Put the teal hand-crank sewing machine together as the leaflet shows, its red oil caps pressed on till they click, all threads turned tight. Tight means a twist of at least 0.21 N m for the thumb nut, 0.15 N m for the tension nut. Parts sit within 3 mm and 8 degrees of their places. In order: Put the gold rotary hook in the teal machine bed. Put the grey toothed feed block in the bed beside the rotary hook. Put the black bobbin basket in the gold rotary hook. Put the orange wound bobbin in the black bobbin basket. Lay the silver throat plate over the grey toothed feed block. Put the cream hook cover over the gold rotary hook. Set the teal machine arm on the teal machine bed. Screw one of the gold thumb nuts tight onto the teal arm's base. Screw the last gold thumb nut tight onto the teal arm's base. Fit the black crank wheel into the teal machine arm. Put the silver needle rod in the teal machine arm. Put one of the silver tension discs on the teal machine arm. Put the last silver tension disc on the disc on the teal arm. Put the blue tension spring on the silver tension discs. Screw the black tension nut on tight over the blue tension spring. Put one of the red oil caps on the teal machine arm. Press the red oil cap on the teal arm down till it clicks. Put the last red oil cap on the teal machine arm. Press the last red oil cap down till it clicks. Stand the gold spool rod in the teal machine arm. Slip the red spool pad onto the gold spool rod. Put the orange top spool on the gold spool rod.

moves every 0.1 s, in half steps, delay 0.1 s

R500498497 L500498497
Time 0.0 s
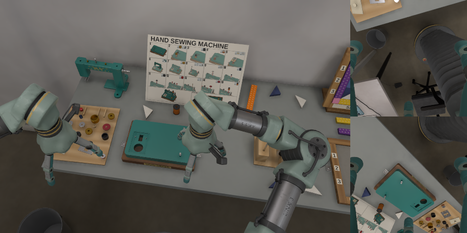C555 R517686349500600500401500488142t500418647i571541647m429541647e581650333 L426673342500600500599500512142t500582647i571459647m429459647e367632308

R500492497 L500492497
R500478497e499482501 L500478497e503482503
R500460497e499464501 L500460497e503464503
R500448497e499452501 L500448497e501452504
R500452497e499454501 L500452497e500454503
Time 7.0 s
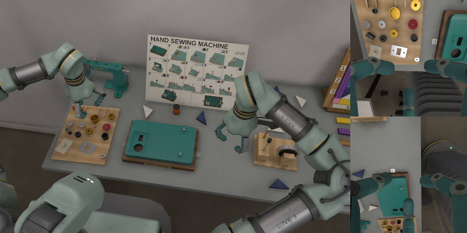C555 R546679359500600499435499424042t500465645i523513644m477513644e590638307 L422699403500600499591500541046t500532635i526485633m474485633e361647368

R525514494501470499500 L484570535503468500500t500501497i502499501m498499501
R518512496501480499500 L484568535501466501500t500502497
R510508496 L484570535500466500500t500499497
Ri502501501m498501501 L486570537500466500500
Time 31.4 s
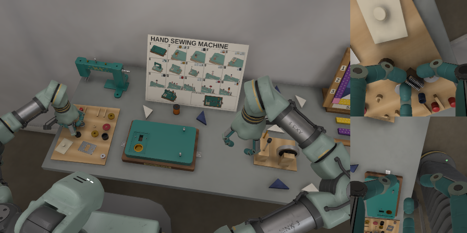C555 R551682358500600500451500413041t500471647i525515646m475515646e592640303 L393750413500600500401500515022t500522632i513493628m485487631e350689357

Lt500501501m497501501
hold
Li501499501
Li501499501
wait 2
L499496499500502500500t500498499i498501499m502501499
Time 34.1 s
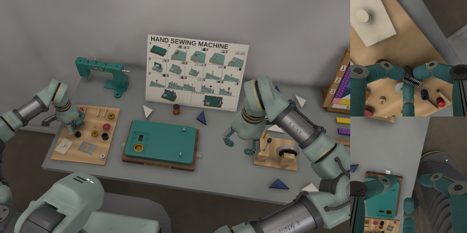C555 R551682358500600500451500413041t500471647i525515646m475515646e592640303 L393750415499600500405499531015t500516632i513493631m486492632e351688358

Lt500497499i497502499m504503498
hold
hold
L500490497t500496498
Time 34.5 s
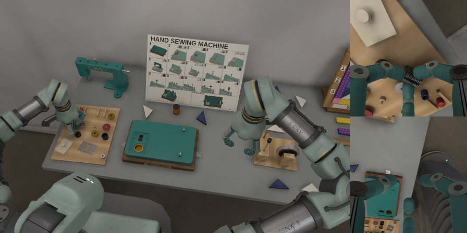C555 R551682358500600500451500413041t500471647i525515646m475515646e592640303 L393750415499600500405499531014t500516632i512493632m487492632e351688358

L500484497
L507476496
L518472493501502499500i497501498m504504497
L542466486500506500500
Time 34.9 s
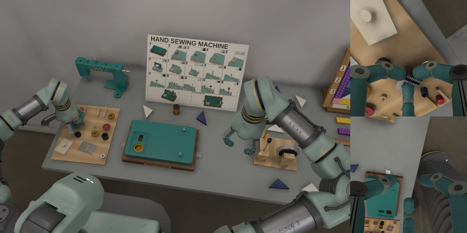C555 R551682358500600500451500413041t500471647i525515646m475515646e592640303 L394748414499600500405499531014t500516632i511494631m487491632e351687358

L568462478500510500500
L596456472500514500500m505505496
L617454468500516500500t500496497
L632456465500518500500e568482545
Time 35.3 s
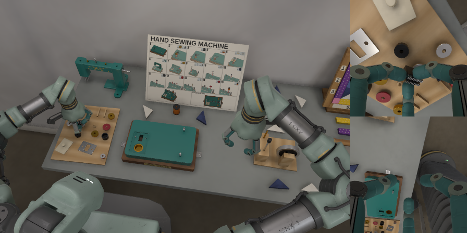C555 R551682358500600500451500413041t500471647i525515646m475515646e592640303 L404742411499600501407499536013t500516632i511494631m487492632e354685361

L637458462499520499500e579480548
L639464461499520499500e586482547
L639466461499520499500m505506496
L640470459500520500500
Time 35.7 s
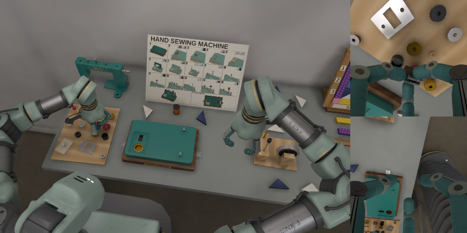C555 R551682358500600500451500413041t500471647i525515646m475515646e592639303 L426736406499600500411499546013t500516632i511494631m487492632e364682367

L640474459500520500500
L642482461501520499500e612482536
L637488462500518497500
L623500465500516497500i501500501m503505497
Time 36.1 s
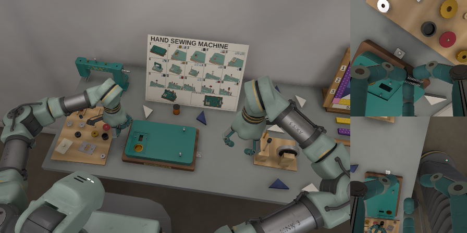C555 R551682358500600500451500413041t500471647i525515646m475515646e592639303 L448733400499600500417499555013t500516632i511494631m487492632e380680374

L605510469499514499500
L575516476500510500500
L547520485
L523514492
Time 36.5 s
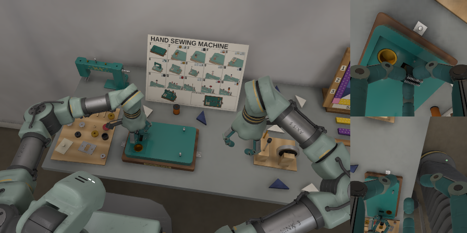C555 R551682358500600500451500413041t500471647i525515646m475515646e592640303 L464735396499600500421500561014t500516632i511493631m487492632e395680376

Lt500498498i500500499m502503498
hold
Lt500498499
hold
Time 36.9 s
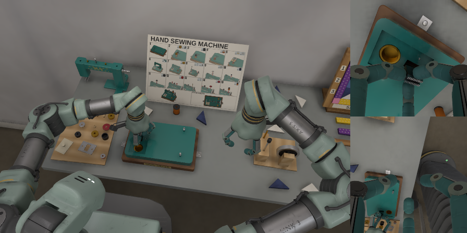C555 R551682358500600500451500413041t500471647i525515646m475515646e592639303 L466736395499600500421500561014t500516632i511493631m487492632e398681376

hold
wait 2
L496496499
hold
hold
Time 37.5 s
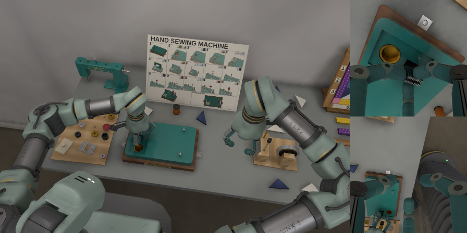C555 R551682358500600500451500413041t500471647i525515646m475515646e592639303 L466736395500600500421500561014t500516632i511493631m487492632e398681376

hold
L497500497503500500500
L499502499507500499500e497498500
L497508497514500497500e492496500
L497510497521500496500e487492501
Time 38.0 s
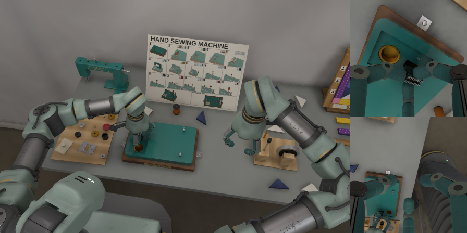C555 R551682358500600500451500413041t500471647i525515646m475515646e592639303 L466737395500600501421499561014t500516632i511493631m487492632e398681376

L497512497524502496500e484490501
L499512496524502496500e489498500
L499512496518500496500e492496500
L499512496511500497500e494498500
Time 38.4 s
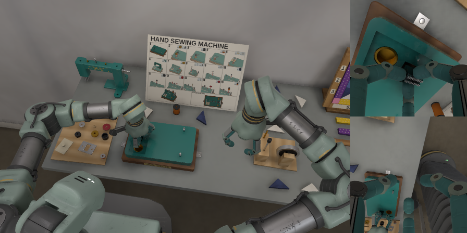C555 R551682358500600500451500413041t500471647i525515646m475515646e592639303 L466739395502599513421493561014t500516632i511493631m487492632e395680376

L497510497e499494501
L497508497e501494501
L499506499e504496501
Li500500501m501503499
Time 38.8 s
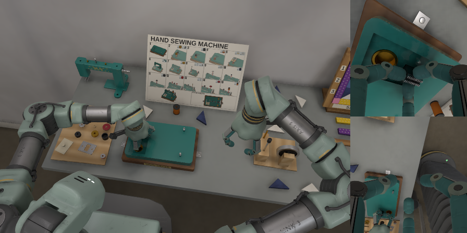C555 R551682358500600500451500413041t500471647i525515646m475515646e592639303 L466741395503598518421491561014t500516632i512493631m487492632e395679376

Lt500497498i499500500m502504498
Li498501499
Lt500496497i497502498
L497498500m503505497
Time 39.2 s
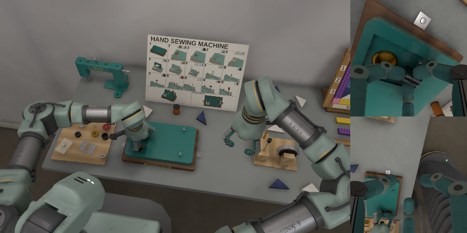C555 R551682357500600500451500413041t500471647i525515646m475515646e592639303 L466741395503598518421491561014t500516632i512493631m487491632e395679376

Lt500495497i496502498m504506497
L497492500
L497484500
L497474500
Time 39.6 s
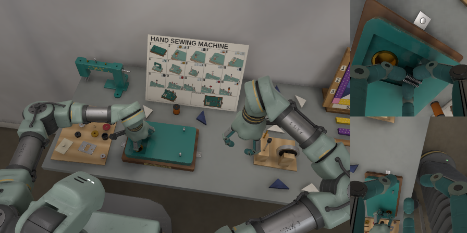C555 R551682358500600500451500413041t500471647i525515646m475515646e592639303 L466741395503598518421491561014t500516632i511493631m487491632e395679376

L499470499
hold
L499488496
L497496497
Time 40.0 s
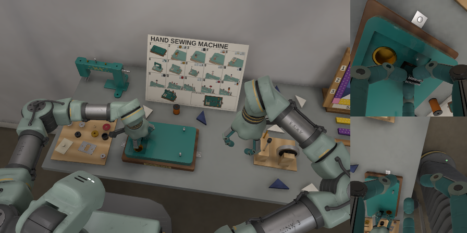C555 R551682358500600500451500413041t500471647i525515646m475515646e592639303 L466738396503598518421491561012t500516632i510494630m486492633e394676377

hold
Li500501500m505506495
hold
hold
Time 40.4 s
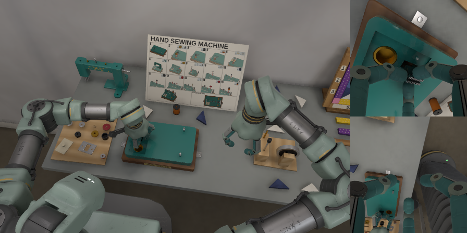C555 R551682358500600500451500413041t500471647i525515646m475515646e592639303 L466738395503598517421491561012t500515632i509494630m486492633e394676377

L497500497504500499500t500497498i501499501m504506496
L499502496507500499500i502499501m503505497
L499506496513500499500
L499508496516500499500t500498499m502502498e500500500
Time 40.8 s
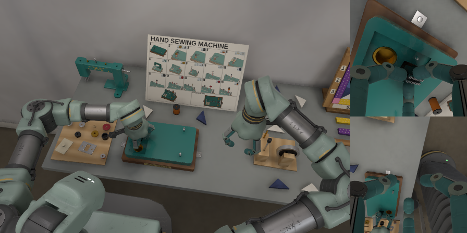C555 R551682358500600500451500413041t500471647i525515646m475515646e592639303 L466738395503598519421490561013t500516632i510494631m486492632e394677377

L499510496514500497500e497498500
L497510497e499492501
L497508497m502503498
L497508497
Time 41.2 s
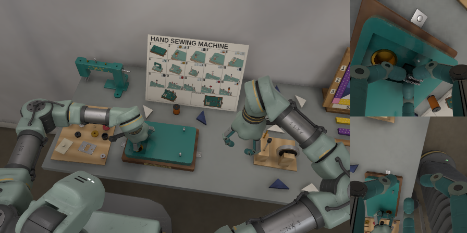C555 R551682358500600500451500413041t500471647i525515646m475515646e592639303 L466740395504596526421487560014t500515632i511494631m486492632e394676377

hold
hold
hold
Li499500500
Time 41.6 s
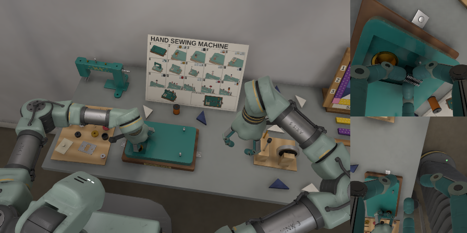C555 R551682357500600500451500413041t500471647i525515646m475515646e592639303 L466741395504596526421487560014t500515632i511494631m487491632e394676377

Li499501499m503504498
Lt500497498m503504497
Li498501499m504505497
L497492500t500496497i497501498m504506496
L497484500m505506496
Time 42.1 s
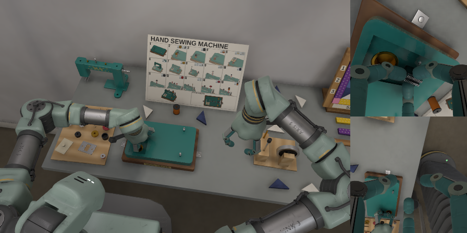C555 R551682358500600500451500413041t500471647i525515646m475515646e592639303 L466741395504596526421487560013t500515632i511494631m487491632e394676377

L499476499
L497472497i498501499
hold
L497488497
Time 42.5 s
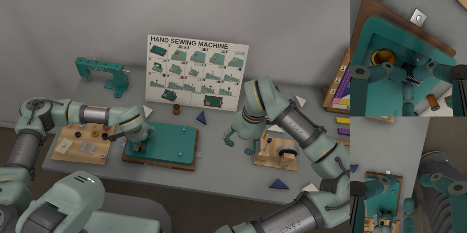C555 R551682358500600500451500413041t500471647i525515646m475515646e592639303 L466739395504596526421487560013t500516632i510494630m487492632e393675377

hold
hold
L499500499497500500500
L497502500494500500500
